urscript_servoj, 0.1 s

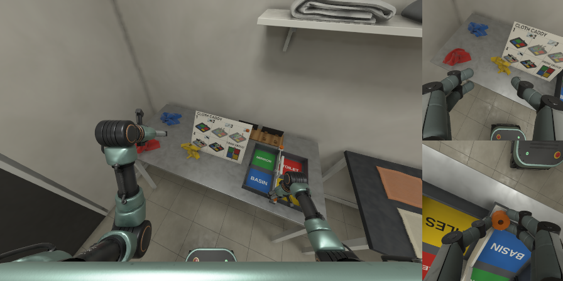R joints 2 20 79 20 -81 -99, 415 -376 877, 0 0 -100, -10 100 0, 18, tips 0 -7 144, 12 29 146, -12 27 146. L joints 16 0 132 0 -104 90, 545 239 1271, 69 0 -72, 0 -100 0, 59, tips 0 39 146, 12 -38 147, -12 -38 147. Torso joints 941. Base. Head 0 49. Camera 131 0 1700, 66 0 -75, 0 -100 0
servoj([0.0299, 0.3422, 1.3724, 0.3449, -1.4167, -1.7340]) # right
rq_move(218) # right
set_thumb([0.000, -0.007, 0.144]) # right
set_index([0.012, 0.029, 0.146]) # right
set_middle([-0.012, 0.027, 0.146]) # right
servoj([0.2787, 0.0072, 2.3014, 0.0071, -1.8135, 1.5744]) # left
rq_move(135) # left
set_thumb([0.000, 0.039, 0.146]) # left
set_index([0.012, -0.038, 0.147]) # left
set_middle([-0.012, -0.038, 0.147]) # left
set_torso([0.941])
set_base([0.000, 0.000, 0.0000])
set_head([0.0002, 0.8487])

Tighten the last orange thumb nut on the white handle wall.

servoj([0.0322, 0.3423, 1.3664, 0.3429, -1.4149, -1.5111]) # right
rq_move(248) # right
set_thumb([0.000, 0.004, 0.139]) # right
set_index([0.012, 0.017, 0.144]) # right
set_middle([-0.012, 0.015, 0.143]) # right
servoj([0.2796, 0.0043, 2.3000, 0.0043, -1.8133, 1.5721]) # left
rq_move(134) # left
set_thumb([0.000, 0.038, 0.146]) # left
